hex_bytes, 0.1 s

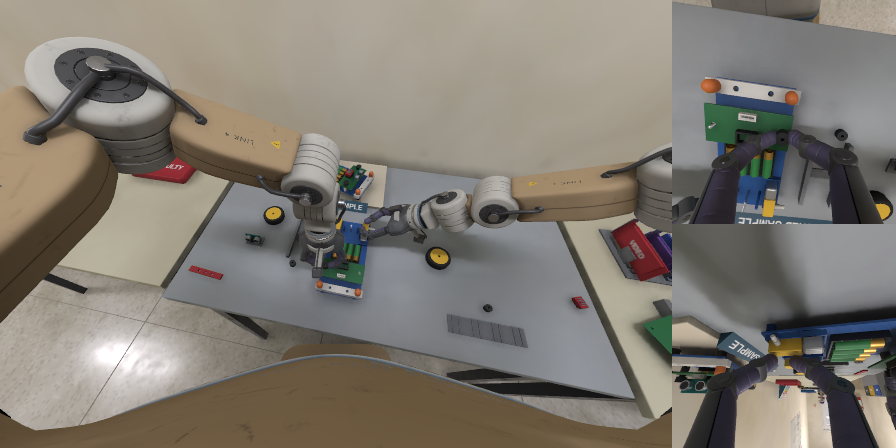R 84 521 367, -64 69 34, -47 0 -88, 12, tips 0 -15 146, 0 14 146. L -28 513 244, 1 100 0, -100 1 3, 10, tips 0 12 145, 0 -15 146. Base. Head 0 54. Camera 1374, 0 81 58, 100 0 0

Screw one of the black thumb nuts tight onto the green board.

800800800800800800D9D8008008008008008008008008008007F6ACCFFF800800800800800800800800800800800
